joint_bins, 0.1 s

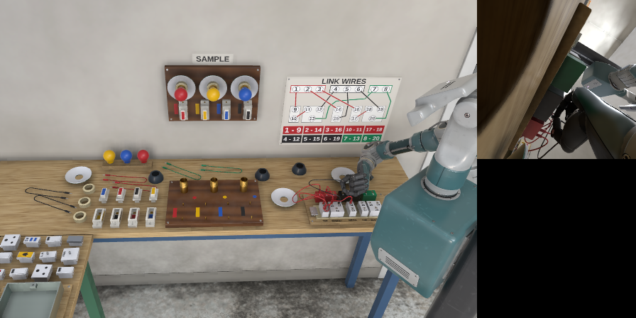R joints 63 63 -105 70 -9 93 -33, 417 -236 911, 34 92 -18, -93 36 7, 0, tips 16 39 107, 19 53 109, 6 46 62, -10 43 56, -22 42 50. Torso joints 750. Base. Camera -174 769 1916, 59 -51 -63, -63 -77 3

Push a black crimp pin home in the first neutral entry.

128 128 128 128 128 128 128 0 128 128 128 128 128 128 128 128 128 128 128 128 128 128 128 128 128 128 128
